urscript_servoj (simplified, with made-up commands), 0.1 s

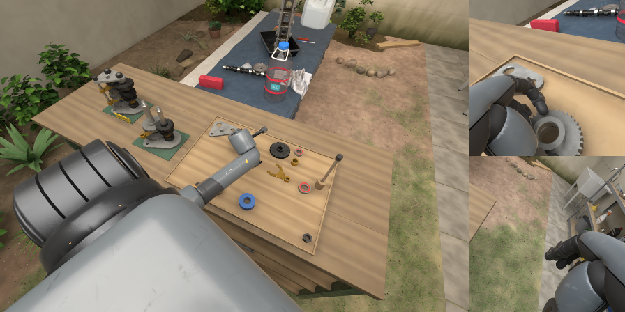R joints 5 135 -29 134 70 -17 62, 486 -381 332, 0 0 -100, 100 0 0, 96, tips 17 -13 122, 29 106 123, 6 107 125, -18 107 121. L joints 1 14 -4 82 -20 -59 98, 555 404 21, 36 -14 -92, -25 -97 5, 30, tips 18 -14 108, 27 -79 109, 6 -43 74, -13 -40 66. Torso joints 815. Base. Head 43 54. Camera 102 49 721, 43 40 -81, 68 -73 0
right: servoj([0.0871, 2.3579, -0.4998, 2.3385, 1.2145, -0.3004, 1.0902])
right: rq_move(0)
right: set_thumb([0.017, -0.013, 0.122])
right: set_index([0.029, 0.106, 0.123])
right: set_middle([0.006, 0.107, 0.125])
right: set_ring([-0.018, 0.107, 0.121])
left: servoj([0.0160, 0.2480, -0.0746, 1.4376, -0.3522, -1.0337, 1.7136])
left: rq_move(175)
left: set_thumb([0.018, -0.014, 0.108])
left: set_index([0.027, -0.079, 0.109])
left: set_middle([0.006, -0.043, 0.074])
left: set_ring([-0.013, -0.040, 0.066])
set_torso([0.815])
set_base([0.000, 0.000, 0.0000])
set_head([0.7517, 0.9409])

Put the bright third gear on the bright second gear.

right: servoj([0.0845, 2.3566, -0.4951, 2.3374, 1.2172, -0.3028, 1.0888])
left: servoj([0.0173, 0.2477, -0.0751, 1.4308, -0.3520, -1.0317, 1.7150])
left: rq_move(189)
left: set_thumb([0.017, -0.020, 0.108])
left: set_index([0.026, -0.073, 0.109])
left: set_middle([0.006, -0.044, 0.074])
left: set_ring([-0.013, -0.040, 0.067])
set_base([0.000, 0.000, -0.0002])
